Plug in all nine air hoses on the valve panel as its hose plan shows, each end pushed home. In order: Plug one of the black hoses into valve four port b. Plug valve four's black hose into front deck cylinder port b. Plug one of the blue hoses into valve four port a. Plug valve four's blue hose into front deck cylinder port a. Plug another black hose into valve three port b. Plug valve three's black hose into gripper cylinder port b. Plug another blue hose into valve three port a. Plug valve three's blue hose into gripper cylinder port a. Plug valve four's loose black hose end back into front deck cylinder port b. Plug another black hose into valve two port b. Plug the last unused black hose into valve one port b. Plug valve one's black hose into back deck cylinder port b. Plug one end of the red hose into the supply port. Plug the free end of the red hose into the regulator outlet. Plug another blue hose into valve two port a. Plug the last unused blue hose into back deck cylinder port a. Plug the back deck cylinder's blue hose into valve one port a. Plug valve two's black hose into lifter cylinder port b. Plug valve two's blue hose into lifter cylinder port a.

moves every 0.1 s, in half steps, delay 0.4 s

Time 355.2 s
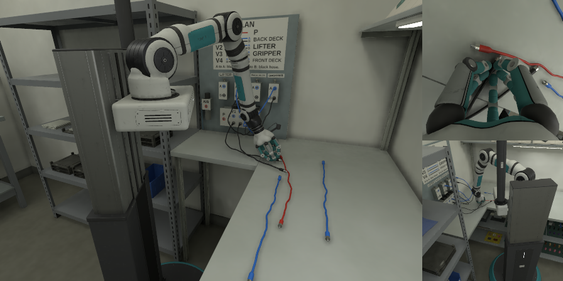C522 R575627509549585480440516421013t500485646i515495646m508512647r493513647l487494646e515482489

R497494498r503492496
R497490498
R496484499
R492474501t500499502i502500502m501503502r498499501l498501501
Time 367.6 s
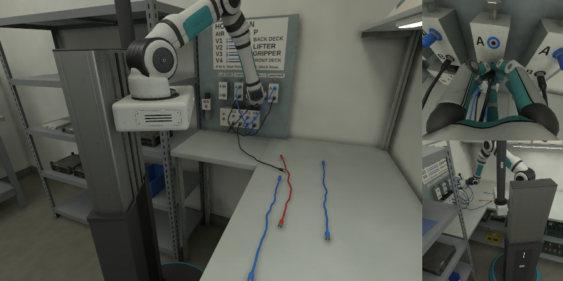C522 R563566577520529594556575465011t500486647i513496647m508511647r491511647l487495647e511461480

hold
Rr503497498l504502498
hold
R498496496t500503499m498498499
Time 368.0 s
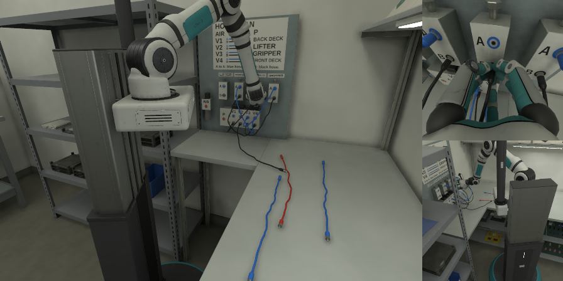C522 R563566577520529594556575465011t500486647i513496647m508510647r492511647l487495647e511461480

hold
R496496495i497502498r503496497
hold
Rt500502498
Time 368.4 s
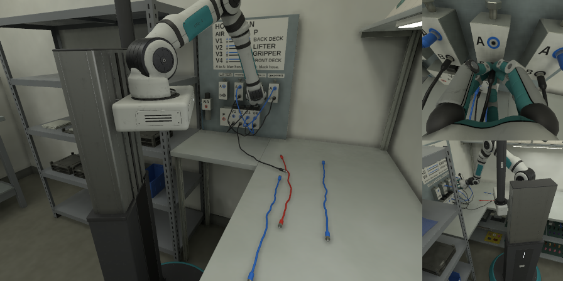C522 R563566577520529594556575465010t500487647i513496647m508510647r492511647l487496647e511461480

hold
hold
Rl504502498
Rm498497498r503495497
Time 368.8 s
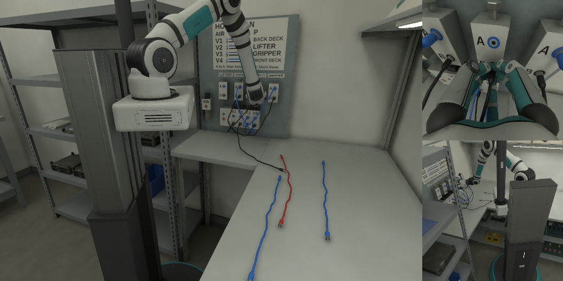C522 R562566577520529594556575465010t500487647i513496647m508511647r492511647l487496647e511461480

hold
Ri496501498
Rt500501499i498500498m499499498r502497497l503501497
Rt500497499i502499498m502503498r500500497l499500497
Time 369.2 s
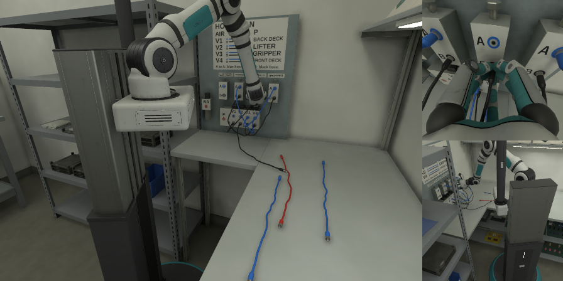C522 R562566577520529594556575465010t500487646i513496647m508511647r492511647l487496647e511461480

R500496497t500492500i507498499m505507499r497504498l494499498
R500494497t500487500i512497499m508511499r494508498l489497498
R500494497t500487501i516495500m508511501r491512499l486496500
R499494494t500490501i512496501m507509502r492511502l488496502
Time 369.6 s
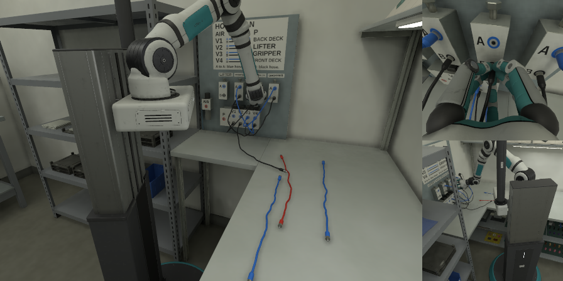C522 R562566577520529594556575465011t500486646i513496646m508511646r492511646l487496646e511461480

R499492494
R500490493i502499501m502503501
R498490489i500500501r499501501
R498490486
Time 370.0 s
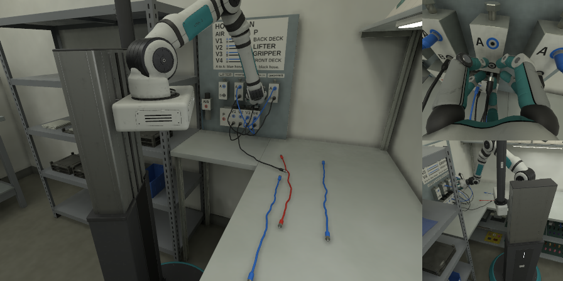C522 R563565576520529594556575465038t500472646i527491645m516522646r484521644l475492645e511460480

R498492486
R497494488
hold
R498496496
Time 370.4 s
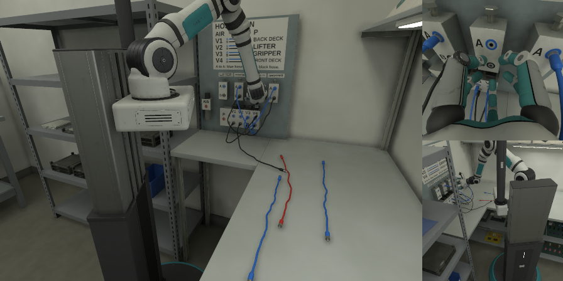C522 R563563575520529594556575465045t500470647i529491646m518525647r482525646l471491646e511459478

hold
hold
hold
hold
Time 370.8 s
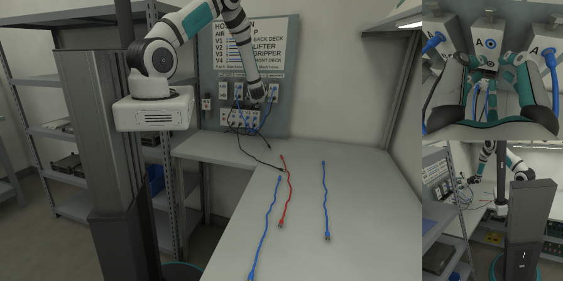C522 R563563573520529594556575465045t500470647i529491647m518525647r482525646l471491646e511458478

hold
R492482484
R484464471498500499500
R476450462496494495500
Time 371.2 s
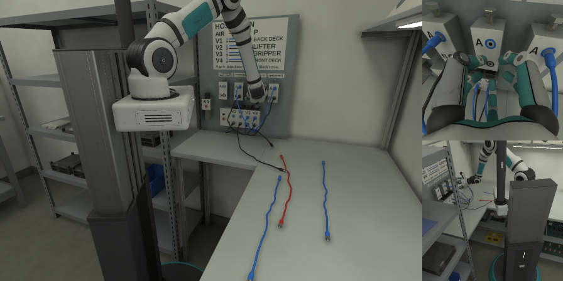C522 R563563573520529594556575465045t500470647i529491647m518525647r482525646l471491646e511458477

R468446459494488491500
R466454462491480486500
R464464471489472482500
R467470478488470479500
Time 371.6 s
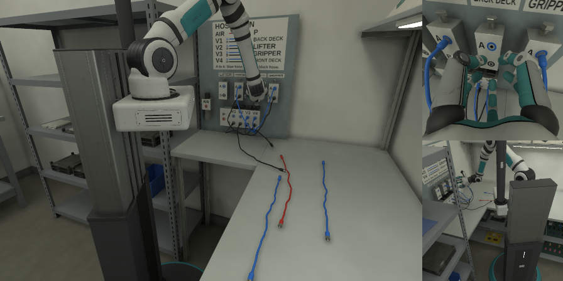C522 R560556568519530593558574465045t500470647i529491647m518525647r482525646l471491646e508451473

R468474479488470479500
R468476479488472479500
R469476482490472477500
R470476483490470477500
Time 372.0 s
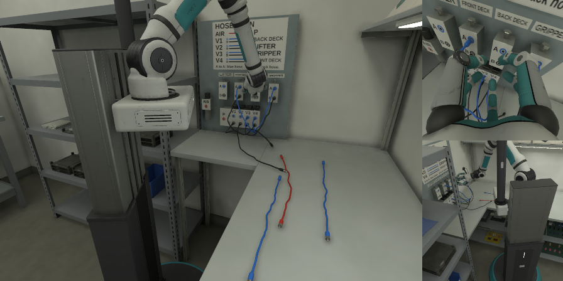C522 R553548561507535593573562471045t500470647i529491647m518525647r482525646l471491646e504442466

R472478484490472477500
R472480484490472477500
R471480486490472477500
R474480485490472477500
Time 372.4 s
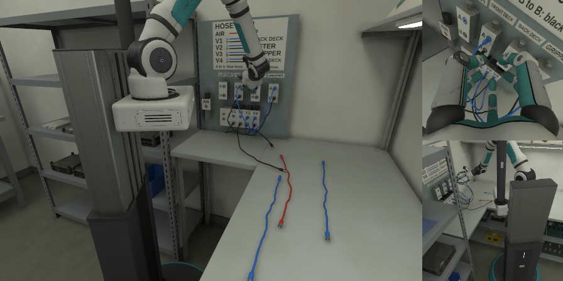C522 R546544557493543590587546484045t500470647i529491647m518525647r482525646l471491646e500437461

R474480485490472477500
R474482488490472477500
R474484488491472476500
R474484488491474476500
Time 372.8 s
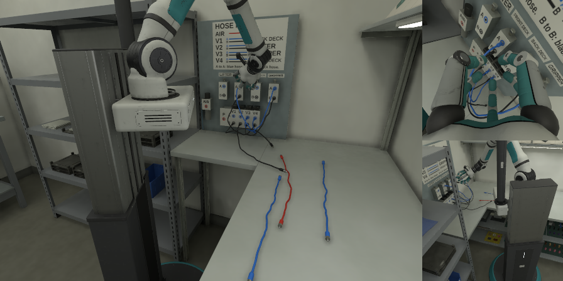C522 R540540554484552584596529501045t500470647i529491647m518525647r482525646l471491646e496433458

R475484487490474477500
R475486487490472477500
R474488488491472478500
R474490488491472478500
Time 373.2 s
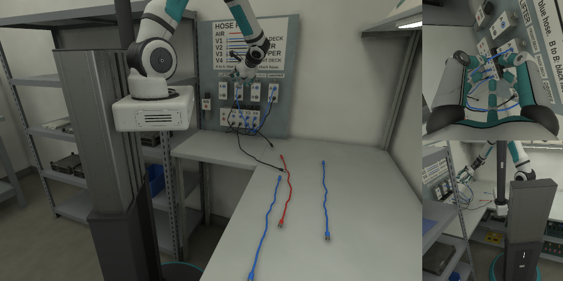C522 R535537551478561576597511520045t500470647i529491647m518525647r482525646l471491646e491430455

R477490488490472477500
R477492488490472477500
R476494489490472477500
R476494489490474477500
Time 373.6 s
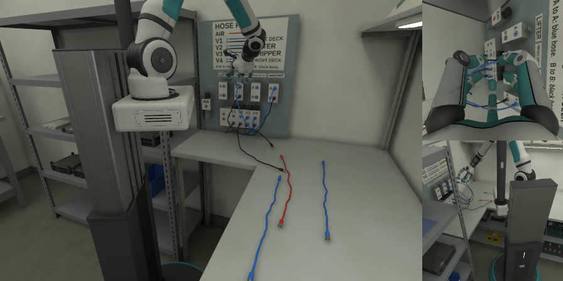C522 R529535549474571566592497540045t500470647i529491647m518525647r482525646l471491646e486427454

R477494490490474477500
R478496489490472477500
R478498489491470478500
R478498489490472480500
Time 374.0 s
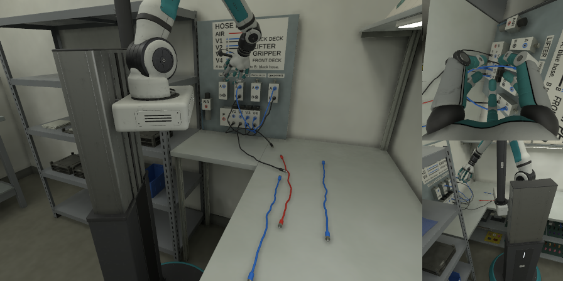C522 R525534546475580554579485559045t500470647i529491647m518525647r482525646l471491646e482425452

R477500490488472479500
R477502490488472479500
R478502489490470480500
R478504489490470480500
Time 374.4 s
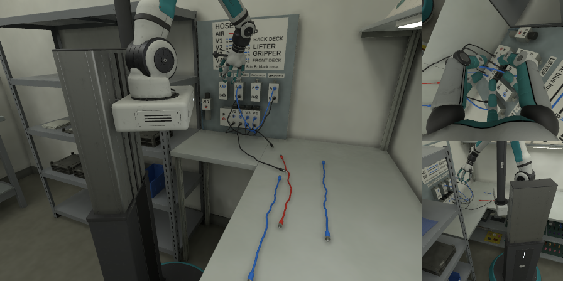C522 R520534544479588543561478576045t500470647i529491647m518525647r482525646l471491646e478424451

R480506490490472480500
R480506490490472480500
R480506490488470479500
R480508490487470480500
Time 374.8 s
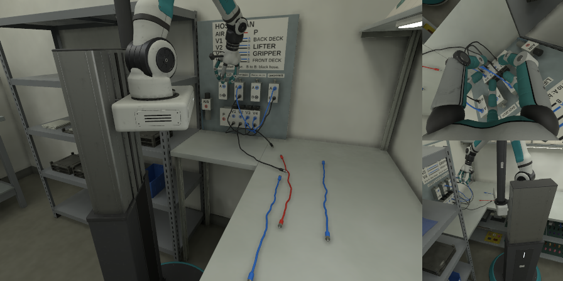C522 R516535542485594532538476589045t500470647i529491647m518525647r482525646l471491646e474423451

R480508490489470482500
R480510490489470482500
R482510491489470482500
R482512491490470483500
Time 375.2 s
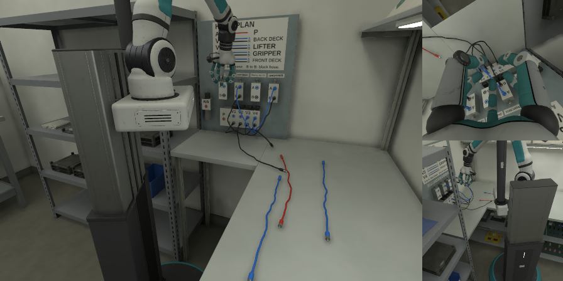C522 R512538540494598521513480597045t500470647i529491647m518525647r482525646l471491646e471423452

R482514491490470483500
R482514491488468483500
R482514491488470483500
R483516490488470483500
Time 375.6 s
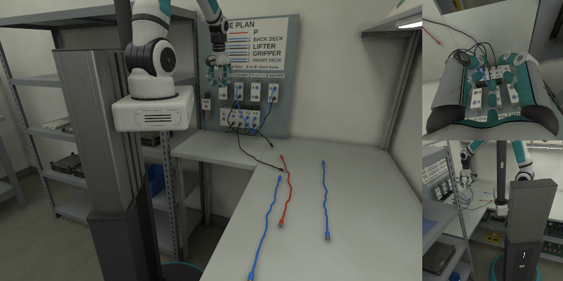C522 R508540538504599513488488598045t500470647i529491647m518525647r482525646l471491646e469422452

R483516490488468483500
R484516491489468484500
R484518491488470486500
R483520490486470485500
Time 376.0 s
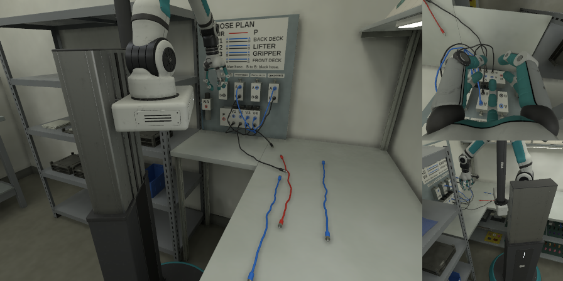C522 R505544536515599506464500593045t500470647i529491647m518525647r482525646l471491646e467423454

R483520492488468486500
R484520491488468486500
R484518491488468486500
R484518491488468486500
